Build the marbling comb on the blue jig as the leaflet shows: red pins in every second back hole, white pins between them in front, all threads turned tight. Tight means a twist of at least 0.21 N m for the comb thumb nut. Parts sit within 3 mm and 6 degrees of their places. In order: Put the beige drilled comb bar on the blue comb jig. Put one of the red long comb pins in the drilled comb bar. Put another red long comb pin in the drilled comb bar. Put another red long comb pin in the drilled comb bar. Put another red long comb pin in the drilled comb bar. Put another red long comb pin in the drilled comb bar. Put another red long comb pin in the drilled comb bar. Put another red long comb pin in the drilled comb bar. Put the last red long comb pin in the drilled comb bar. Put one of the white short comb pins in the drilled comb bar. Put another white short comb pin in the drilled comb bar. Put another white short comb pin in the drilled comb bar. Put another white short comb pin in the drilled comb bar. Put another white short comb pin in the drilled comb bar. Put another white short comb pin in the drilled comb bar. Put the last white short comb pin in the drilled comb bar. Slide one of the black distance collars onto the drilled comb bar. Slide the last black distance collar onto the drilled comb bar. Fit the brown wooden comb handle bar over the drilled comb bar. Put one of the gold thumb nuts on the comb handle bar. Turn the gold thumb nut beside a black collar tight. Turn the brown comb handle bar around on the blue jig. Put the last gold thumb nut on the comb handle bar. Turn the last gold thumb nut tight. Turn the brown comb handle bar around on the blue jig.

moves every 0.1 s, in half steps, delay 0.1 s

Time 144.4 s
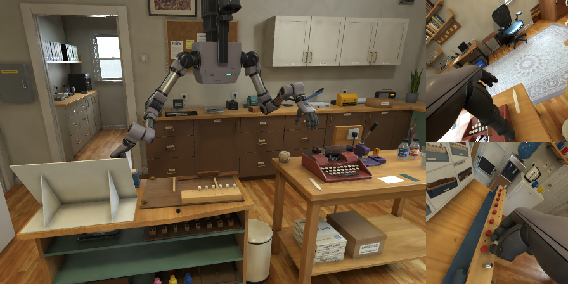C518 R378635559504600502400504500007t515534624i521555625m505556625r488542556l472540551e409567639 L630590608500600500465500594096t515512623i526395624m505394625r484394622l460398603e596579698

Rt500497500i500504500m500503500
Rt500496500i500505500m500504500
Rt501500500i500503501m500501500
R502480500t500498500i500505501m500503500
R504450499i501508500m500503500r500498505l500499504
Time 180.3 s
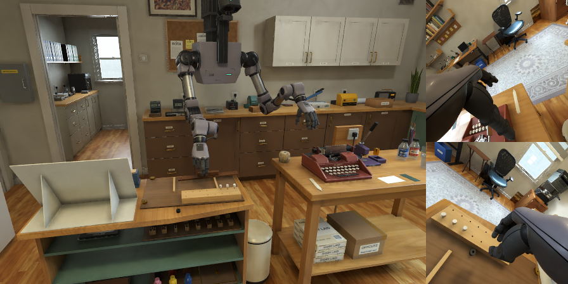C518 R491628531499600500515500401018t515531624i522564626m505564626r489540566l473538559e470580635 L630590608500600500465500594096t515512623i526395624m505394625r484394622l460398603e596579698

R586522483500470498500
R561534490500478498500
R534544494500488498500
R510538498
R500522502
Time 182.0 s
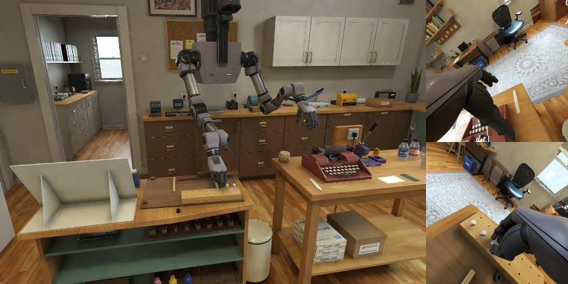C518 R508643528500600500534500406009t515535624i521558626m505559626r489540566l473538559e480573626 L630590608500600500465500594096t515512623i526395624m505394625r484394622l460398603e596579699

Rt500502500i499493499m500494500
Rt501504499i500497499m500499499
Rt501510497i500496498m500498498r500500498l500500498
Rt502515495i500494497m500496497r500500497
Rm500495497l500500497
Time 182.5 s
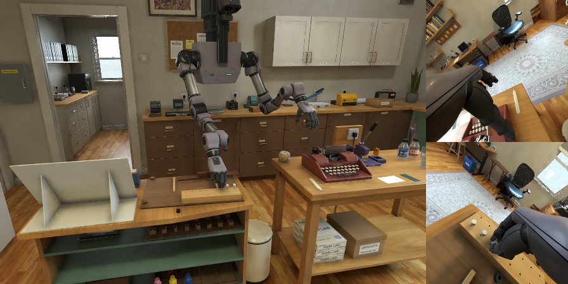C518 R509643528500600500534500406005t515536625i521555626m505556626r489540565l473538558e480573625 L630590608500600500465500594096t515512623i526395624m505394625r484394622l460398603e596579699

Rt501514495i499491497m500493497r500500497
R500486500r500500497l500500498
R500458500t501513496l500500498
R492434501500502500500r500500497l500500498
R478422504500508500500
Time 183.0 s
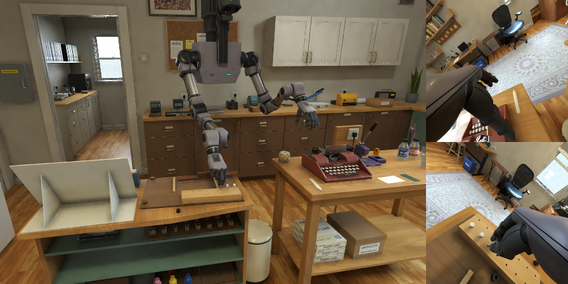C518 R508637528500600500534500406003t515537624i521555626m505556625r489540560l473538555e480574627 L630590608500600500466500594096t515512623i526395624m505394625r484394622l460398603e596579698

R452434506500516502500r500501497l500501498
R421456511500526502500
R399476515500534500500
R389482517500536500500r500501499l500501498
R391484516502536500500
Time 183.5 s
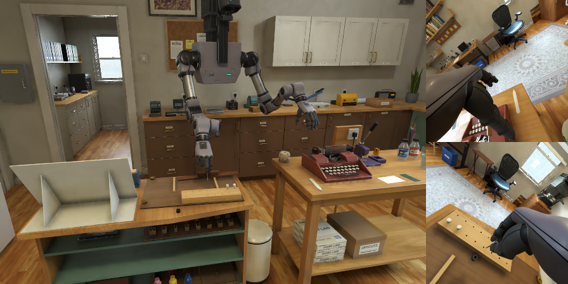C518 R490624531500600499513499401003t514537624i521554626m505556625r488541557l473538553e472579633 L630590608500600500466500594096t515512623i526395624m505394625r484394622l460398603e596578699

R395486516502536500500
R391484516500538500500r500501499l500501499
R393484516500536502500
R393484514500536502500
R393484514500536500500
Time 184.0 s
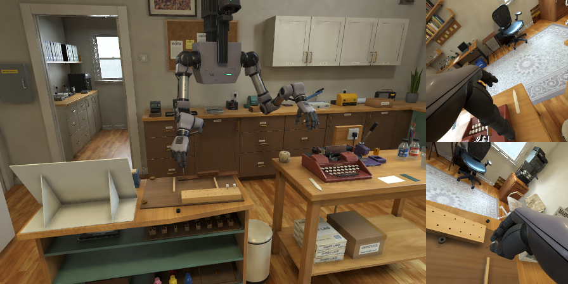C518 R461620535500600500479500402003t514537624i521554626m505556625r488543556l472540551e453582639 L630590608500600500466500594096t515512623i526395624m505394625r484394622l460398603e596578699

R397488515500536500500
R397494517500536502500
R421510513500528502500
R453532508502516500500
R478538504
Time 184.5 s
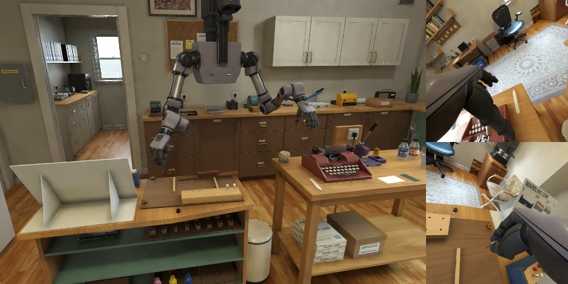C518 R436621539501600500451500413003t514537624i521554626m505556625r488543556l472540550e433580641 L630590608500600500466500594096t515512623i526395624m505394625r484394622l460398603e596578699

R494522501500502500500
hold
hold
B501500499
B510499490
B525497475
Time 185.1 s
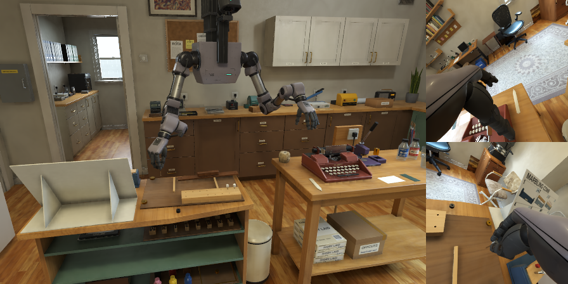C518 R435624539501600500450500413003t514537624i521554626m505556625r488543556l472540550e433580642 L630590608500600500466500594096t515512623i526395624m505394625r484394622l460398603e596579698

B540495460
B547494452
B546494453
B536495463
B521497479
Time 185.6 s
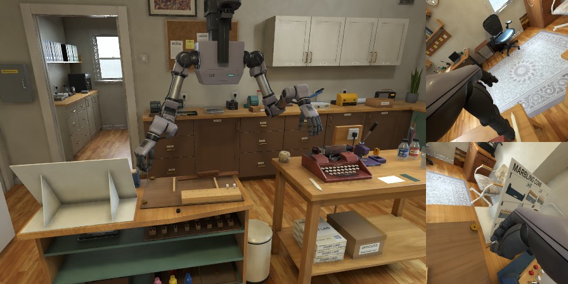C518 R418623531501600500439500421003t514537624i521554626m505556625r488543556l472540550e431580633 L621590572500600500479500598096t515512623i526395624m505394625r484394622l460398603e600579667

R501500504500500502500
R501504508
Rt503514495
hold
hold
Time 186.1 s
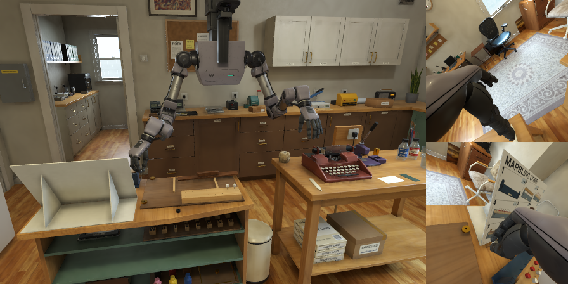C518 R414624530500600500436500423003t515537624i521554626m505556625r488543556l472540550e430580631 L618590563500600500482500598096t515512623i526395624m505394625r484394622l460398603e600579658

hold
R487472504500504500500
R467448510500512500500
R437456521500522500500
R412480529500532500500
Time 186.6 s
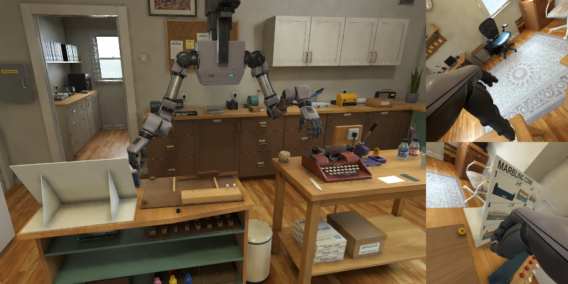C518 R410618530500600500433500426003t515537624i521555626m505556625r488543556l472540550e426579631 L618590563500600500482500598096t515512623i526395624m505394625r484394622l460398603e600578658

R397492536500536500500
R396496534500536500500
R396496534500536500500
R395496536500538500500t501513496
R395496536500538500500
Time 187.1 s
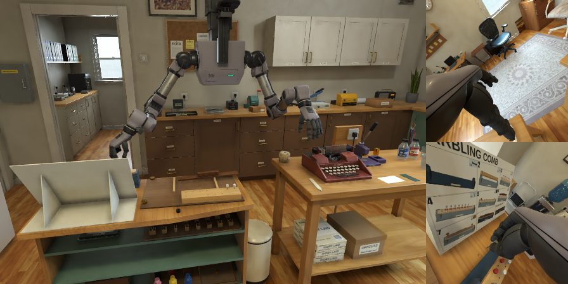C518 R384615539500600499413500450003t515537624i521555626m505556625r488543556l472540550e407569635 L617590563500600500482500598096t515512623i526395624m505394625r484394622l460398603e600578658

R395496536502538500500
R396496534502536500500
R395498536500536502500
R400504535500536502500
R412514531500532500500
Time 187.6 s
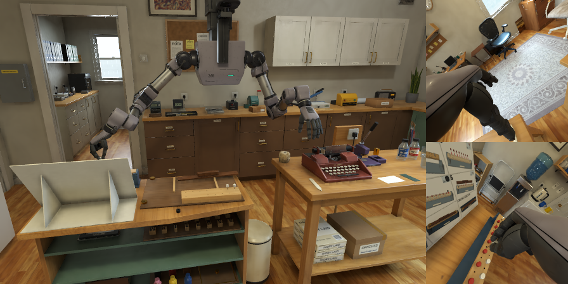C518 R356615548501600500402500483003t515537624i521554626m505556625r488543556l472540550e393556635 L617590563500600500482500598096t515512623i526395624m505394625r484394622l460398603e600578658

R442530518500520500500
R473544509500510502500
R494538503
R502522500
R500510498
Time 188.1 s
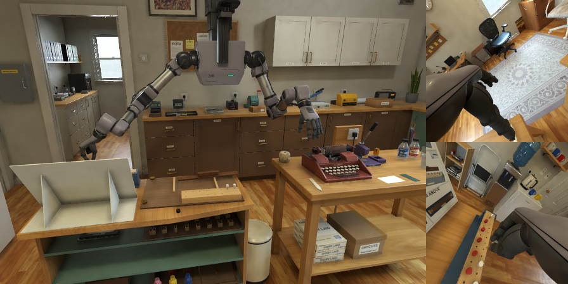C518 R343622553501600500400501500003t515537624i521554626m505556625r488543556l472540550e395557631 L618590563500600500482500598096t515512623i526395624m505394625r484394622l460398603e600579658

R500508500
R502506500
R502504500
hold
hold
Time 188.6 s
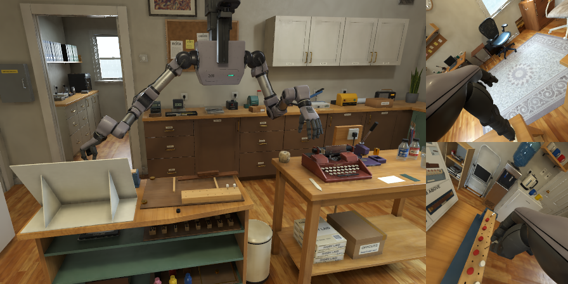C518 R343624553500600500400500499003t515537624i521554626m505556625r488543556l472540550e396559630 L617590563500600500482500598096t515512623i526395624m505394625r484394622l460398603e600579658

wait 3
R500502502
R498504502
R500504500
R500504500
R500504500
hold
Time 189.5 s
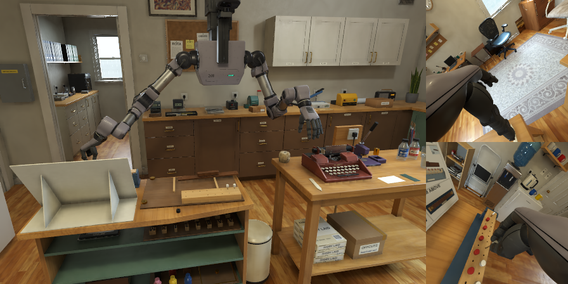C518 R343625553500600500400500499003t515537624i521554626m505556625r488543556l472540550e397559630 L617590563500600500482500598096t515512623i526395624m505394625r484394622l460398603e600579658

R500504500
R500506500
R500506500
hold
hold
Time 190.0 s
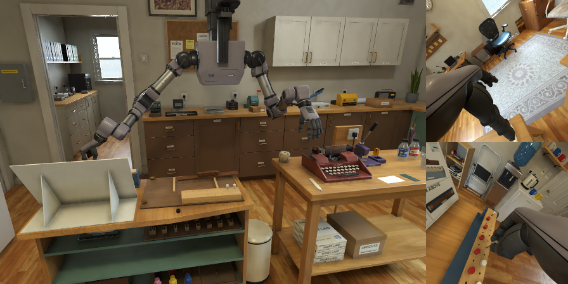C518 R343626553500600500400500499003t515537624i521554626m505556625r488543556l472540550e397560629 L617590563500600500482500598096t515512623i526395624m505394625r484394622l460398603e600579658

hold
R498520500502500498500
R498540498504500497500
R501544496
R502534498502500500500t501510497i500494498m500496498
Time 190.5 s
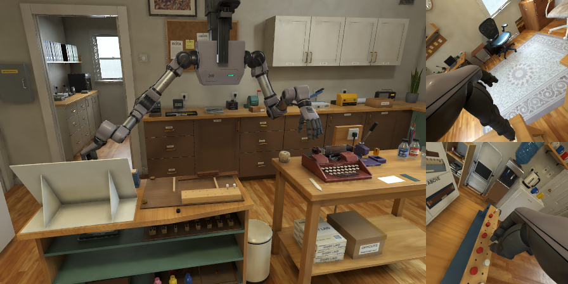C518 R343632553501600501400501499003t515537624i521554626m505556625r488543556l472540550e400561626 L617590563500600500482500598096t515512623i526395624m505394625r484394622l460398603e600579658

R500520500t500503499i500498499m500499499
R498508500t500499500i500501500m500501500
hold
R500502500i500501500m500501500
Rt500499500i500502500m500501500
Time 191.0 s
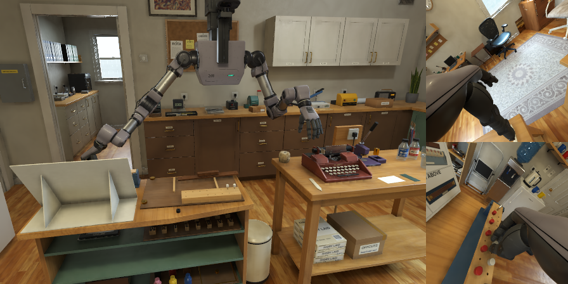C518 R342635553502600502400502499006t515535625i521555626m505557626r488543556l472540550e404563623 L617590563500600500482500598096t515512623i526395624m505394625r484394622l460398603e600579658

Rt500497500i500505500m500503500
Rt500495500i501510500m500506500r500499503l500499503
Rt501495500i501511500m500504500r500498506l500499504
Rm500502500r500497507l500499504
R500498502i501506500r500499506l500499505
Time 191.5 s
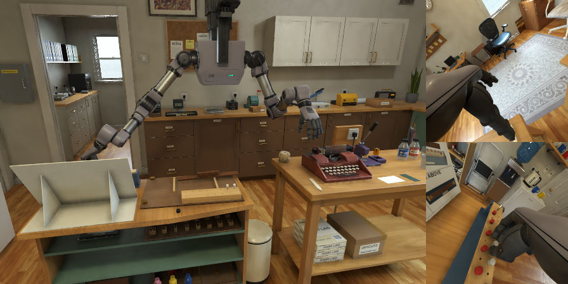C518 R343635553501600502400501499018t515530625i522563625m505563626r488541560l473539554e404563623 L617590563500600500482500598096t515512623i526395624m505394625r484394622l460398603e600579658

R500478502m500501500r500500504l500499504
R503456504i500501500r500500503l500499504
R518440513t500501500i500497500
R537438526i500496500r500500501
R551440536
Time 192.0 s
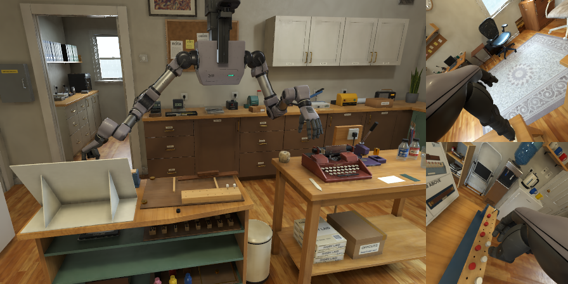C518 R345626555501600501400501499020t515529625i522566625m505563626r489540566l473538559e398560629 L617590563500600500482500598096t515512623i526395624m505394625r484394622l460398603e600578658

R555446537
R548470532502500498500
R534498523
R518506509
R505502503
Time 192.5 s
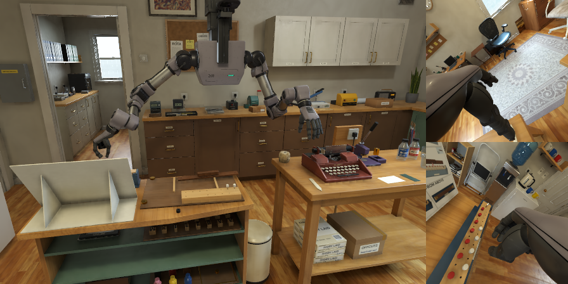C518 R357618563501600502400501499019t515530625i522564625m505564626r489540566l473538559e388551643 L617590563500600500482500598096t515512623i526395624m505394625r484394622l460398603e600579658

hold
R500500500
hold
hold
B499501503
B497503510
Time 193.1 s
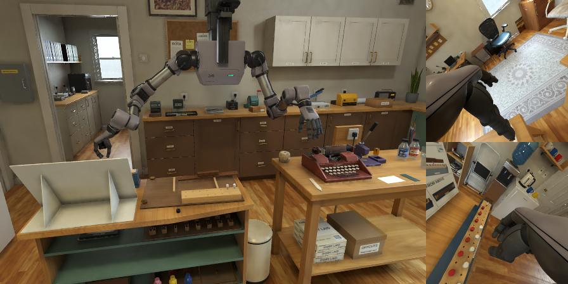C518 R357618563502600502400502499019t515530625i522564625m505564626r489540566l473538559e387551643 L617590563500600500482500598096t515512623i526395624m505394625r484394622l460398603e600579658

B494507520
B490511531
B487515542
B485518551
B482521560
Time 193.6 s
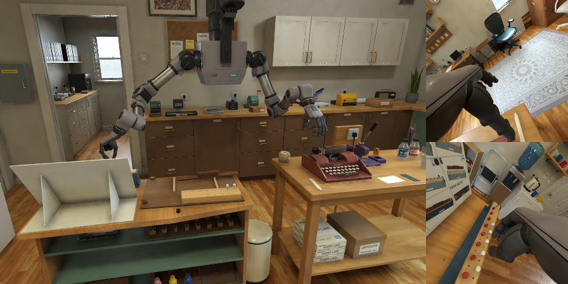C518 R370618555501600502400502491019t515530625i522564625m505564626r489540566l473538559e394551637 L630590578500600500474500597096t515512623i526395624m505394625r484394622l460398603e604579671

B480523565
B477525572
B476526577
B475527580
B475527582
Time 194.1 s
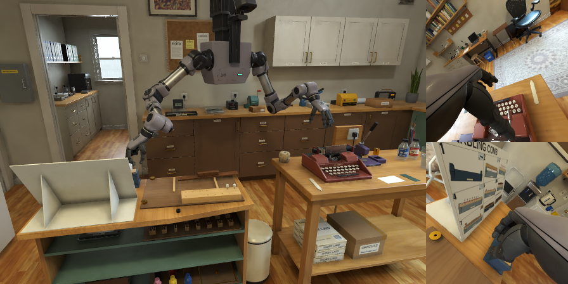C518 R412618537501600503406502466019t515530625i522564625m505564626r489540566l473538559e414551623 L658590624500600500451500587096t515512623i526395624m505394625r484394622l460398603e610578708

B475527580
B475527578
B476526576
B478524571
B480522565
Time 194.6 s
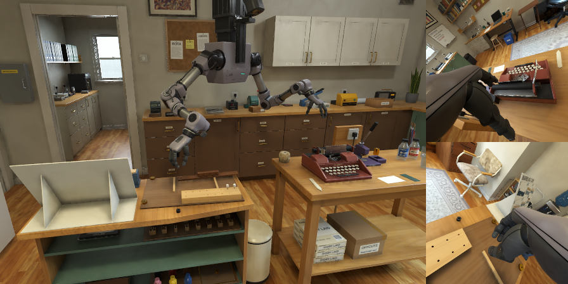C518 R465618531500600503420502440019t515530625i522564625m505564626r489540566l473538559e442552614 L675590686500600500427500569096t515512623i526395624m505394625r484394622l460398603e604578752

B483520558
B485517550
B488514539
B491510529
B495507519
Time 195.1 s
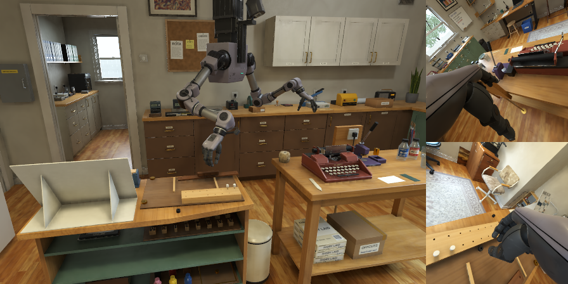C518 R502618536499600503434502425019t515530625i522564625m505564626r489540566l473538559e463552612 L676590730500600500415500553096t515512623i526395624m505394625r484394622l460398603e593578781

B498503509
hold
hold
hold
hold
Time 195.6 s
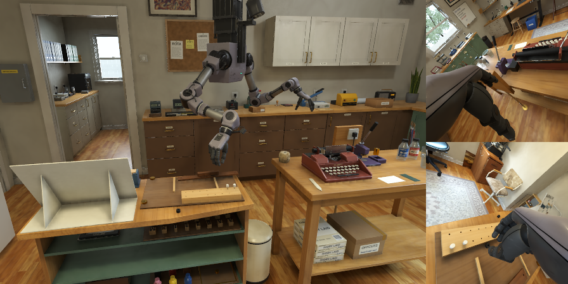C518 R508618537499600503436502423019t515530625i522564625m505564626r489540566l473538559e466551612 L675590737500600500413500550096t515512623i526395624m505394625r484394622l460398603e591579785

hold
hold
R512514488498492500500
R526530475498486498500
R539558467498480498500
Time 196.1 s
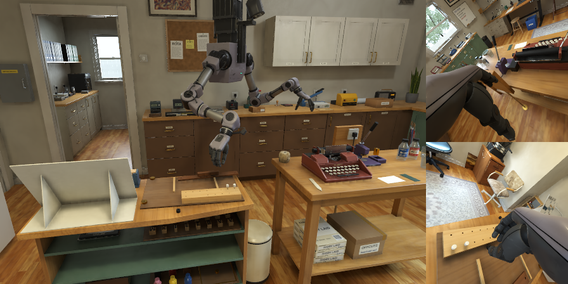C518 R509620535499600502439501421019t515530625i522564625m505564626r489540566l473538559e467553613 L675590737500600500413500550096t515512623i526395624m505394625r484394622l460398603e591579785

R540576463496478499500
R530578475496484499500
R516562489498492500500
R506534497498496500500
R502514500
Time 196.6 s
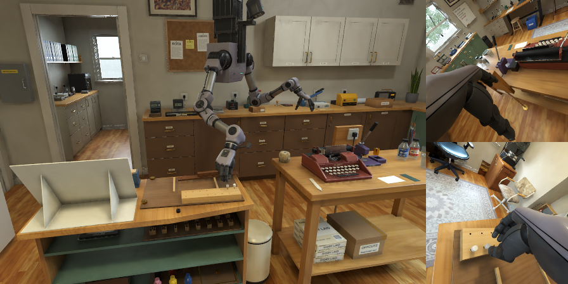C518 R517636529500600501450501413018t515530625i522564625m505564626r489540566l473538559e485566618 L675590737500600500413500550096t515512623i526395624m505394625r484394622l460398603e591579784

hold
R498502500
hold
hold
hold
R502514500
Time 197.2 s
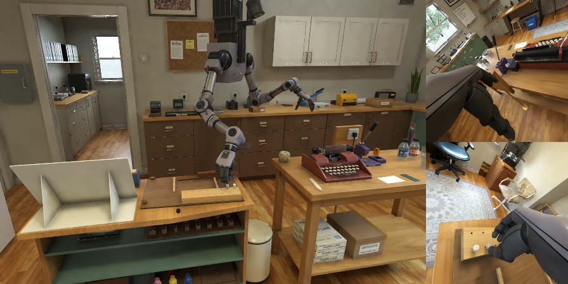C518 R517637529500600500451500413018t515530625i522564625m505564626r489540566l473538559e486567618 L675590737500600500413500550096t515512623i526395624m505394625r484394622l460398603e591579785

R502528500t500502500i500499500m500498500
R502530502t500505500i500496500m500494500
R502522500t500505500
R500512500t500505500i500496500m500494500
Rt500505500i500496500m500494500
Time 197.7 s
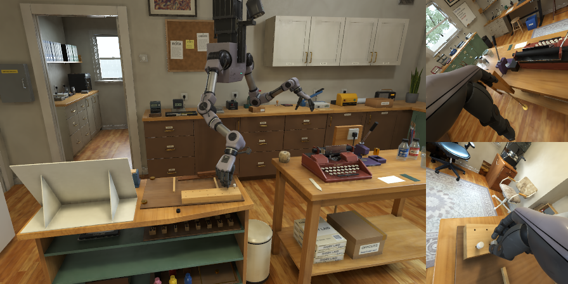C518 R517643529500600500451500413010t516535625i522560625m505558626r489540566l473538559e491569619 L675590737500600500413500550096t515512623i526395624m505394625r484394622l460398603e591579785

R500502500t499505500i500496500m500494500
Rt500501499i500499500m500498499
Rt500507498i500498499m500498498r500500499
Rt501512496i500496498m500496497r500500497l500500498
R500496500t501515495i500494498m500494497
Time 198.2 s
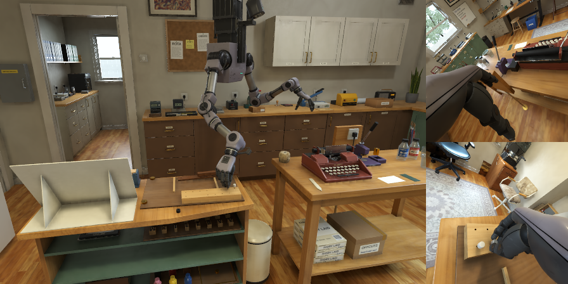C518 R517643529500600500451500413005t515537625i521558625m505555626r489540565l473538559e491569619 L675590737500600500413500550096t515512623i526395624m505394625r484394622l460398603e591579785

R500474500t502513495r500500497l500500497
R500448498i499492497m500494497r500500497
R498422498l500500498
R500406498t501511496r500500497l500500498
R500396500
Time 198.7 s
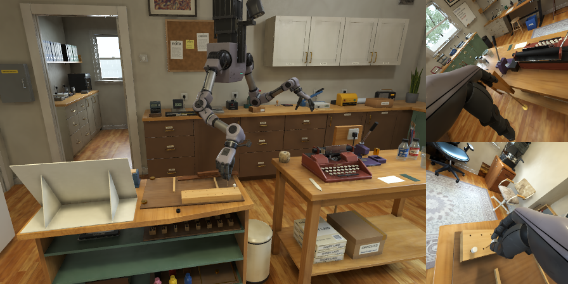C518 R517631529500600499450500413002t516539624i521559625m505554625r489540561l473538556e484566618 L675590737500600500413500550096t515512623i526395624m505394625r484394622l460398603e591579785

R500398500t501512496m500495498r500501497l500501498
R500416500
R500438500r500501498l500501498
R500468500
Rt501510497i499493498m500496498r500501499l500501498
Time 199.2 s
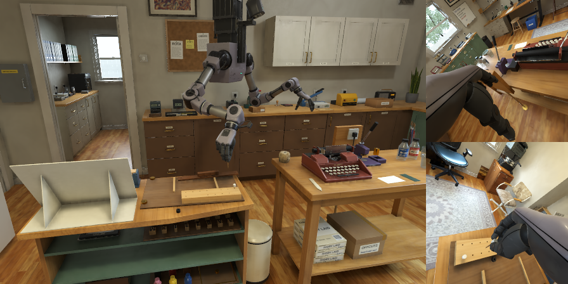C518 R517609529500600499451500413002t516538624i521558625m505553625r488541557l473539553e471551609 L675590737500600500413500550096t515512623i526395624m505394625r484394622l460398603e591578785

R500500500t500508498i500494499m500497499
Rr500501499l500501499
Ri500494498r500501499
Rt501509497 B502498495
B506495487
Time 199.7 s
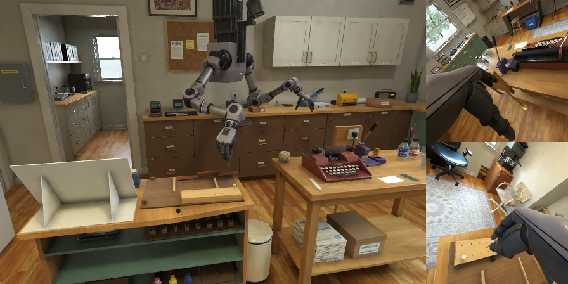C518 R517609529500600500450500413003t515538625i521558626m505554625r488543556l472540551e470550608 L675590737500600500413500550096t515512623i526395624m505394625r484394622l460398603e591579785

R500498498 B510492477
B514488467
B517485458
B521481451
B524478443
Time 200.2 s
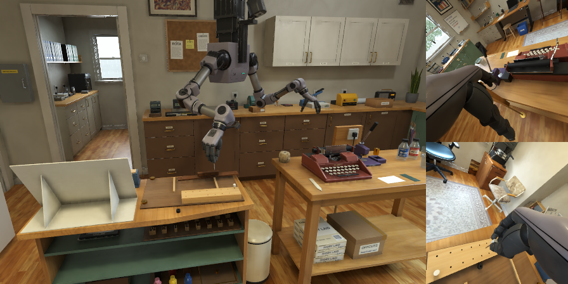C518 R498609523500600500441500419003t515538624i521559625m505554625r488543556l472540551e462550607 L678590711500600500419500559096t515512623i526395624m505394625r484394622l460398603e599579771

B526476436
B528474430
B530472426
B532471423
B533469420
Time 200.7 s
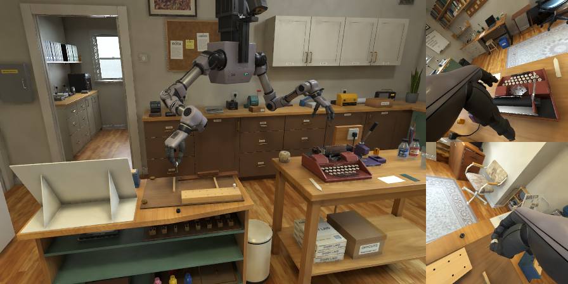C518 R453609516500600500422500437003t515538624i521559625m505554625r488543556l472540551e440550607 L676590653500600500437500578096t515512623i526395624m505394625r484394622l460398603e613579732

B533468419
B533468418
B533469418
B532470421
B530471425
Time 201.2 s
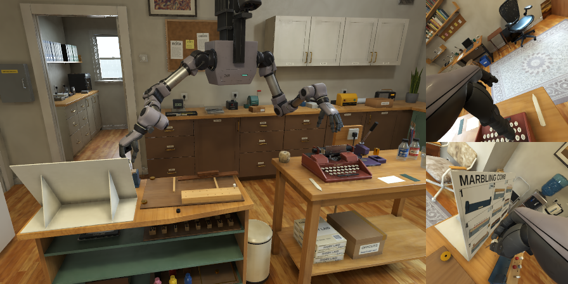C518 R400609523500600500407500463003t515538624i521559625m505554625r488543556l472540551e415550614 L653590587500600500463500593096t515512623i526395624m505394625r484394622l460398603e618579681

B529473429
B527475433
B525477439
B522480447
B519484455
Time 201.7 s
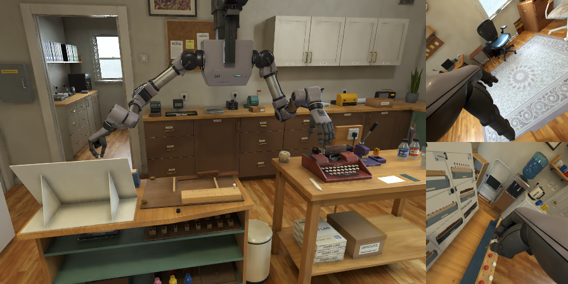C518 R359609541500600500401500488003t515538624i521559625m505554625r488543556l472540551e396550626 L620590540500600500488500599096t515512623i526395624m505394625r484394622l460398603e609579638

B515487463
B511490472
B508493482
B504496490
hold
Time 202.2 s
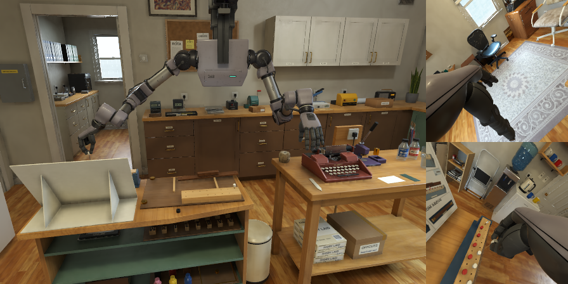C518 R343609552500600500400500499003t515538624i521559625m505554625r488543556l472540551e388550633 L602590522500600500499500600096t515512623i526395624m505394625r484394622l460398603e601579619

hold
hold
hold
hold
Ri499493498m500498499
hold
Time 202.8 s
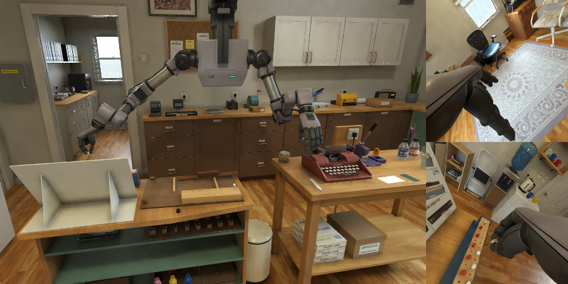C518 R343609553500600500400500499003t515538624i521559625m505554625r488543556l472540551e387550634 L602590522500600500499500600096t515512623i526395624m505394625r484394622l460398603e601579619

hold
R481506497
R463516494
R458536493500502500500
R464554494i499492497m500497499
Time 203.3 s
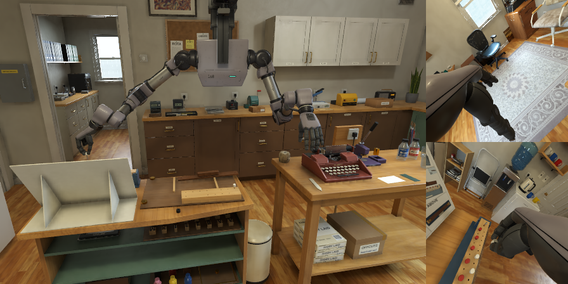C518 R339610552500600500400500499003t515538624i521558626m505554626r488543556l472540551e388551632 L602590522500600500499500600096t515512623i526395624m505394625r484394622l460398603e600579619

R483554497t501511496m500496498
R496544499t501512496i499491496
R500532500m500496498
R500518500t501508497i499493497m500498499
R500508500t501508498
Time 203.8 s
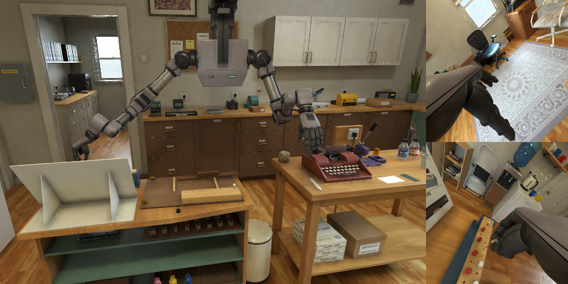C518 R334623552501600500400501500002t515538624i521558625m505554625r488543556l472540551e396560625 L602590522500600500499500600096t515512623i526395624m505394625r484394622l460398603e600579619

R498506500
R500506500
hold
R500502500
hold
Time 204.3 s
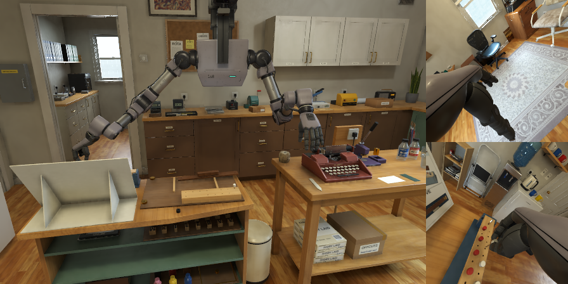C518 R334624552500600500400500500003t515538625i521558625m505554625r488543556l472540551e397560624 L602590522500600500499500600096t515512623i526395624m505394625r484394622l460398603e600579619

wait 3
R501502504
R501504506
R501504506
R500504502
hold
